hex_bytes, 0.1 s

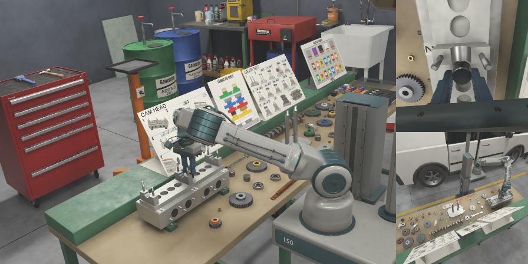R -102 767 1402, 0 100 0, -75 0 66, 29. Base. Camera 906, -4 40 92, 100 9 0

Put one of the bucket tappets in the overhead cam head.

7FB803802800800800FFF800800800
